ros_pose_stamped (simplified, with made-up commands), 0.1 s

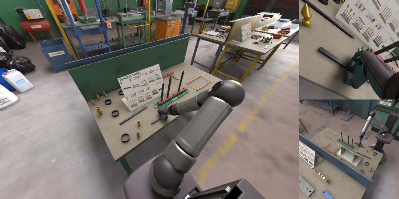R 420 -261 -3, 0 0 -100, 100 10 0, 13, tips 17 27 107, 17 66 108, 7 44 74, -10 41 66, -22 39 60. Base. Head -31 45. Camera 11 110 753, 61 -36 -71, -52 -86 0
pose: {position: {x: 0.4199, y: -0.2605, z: -0.0033}, orientation: {x: -0.671, y: -0.741, z: -0.001, w: 0.000}}
gripper: {position: 0.0127}
thumb: {thumb_x: 0.0170, thumb_y: 0.0273, thumb_z: 0.1066}
index: {index_x: 0.0173, index_y: 0.0662, index_z: 0.1076}
middle: {middle_x: 0.0066, middle_y: 0.0437, middle_z: 0.0742}
ring: {ring_x: -0.0096, ring_y: 0.0405, ring_z: 0.0659}
little: {little_x: -0.0216, little_y: 0.0393, little_z: 0.0596}
base: {forward: 0.0000, left: 0.0000, turn_left: 0.000}
head: {pan: -0.542, tilt: 0.784}

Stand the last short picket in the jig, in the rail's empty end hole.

pose: {position: {x: 0.4198, y: -0.2606, z: -0.0032}, orientation: {x: -0.672, y: -0.741, z: -0.001, w: 0.000}}
gripper: {position: 0.0053}
thumb: {thumb_x: 0.0180, thumb_y: 0.0323, thumb_z: 0.1066}
index: {index_x: 0.0183, index_y: 0.0612, index_z: 0.1076}
middle: {middle_x: 0.0066, middle_y: 0.0437, middle_z: 0.0743}
ring: {ring_x: -0.0096, ring_y: 0.0405, ring_z: 0.0660}
little: {little_x: -0.0213, little_y: 0.0387, little_z: 0.0590}
base: {forward: 0.0000, left: -0.0002, turn_left: 0.000}
head: {pan: -0.541, tilt: 0.785}
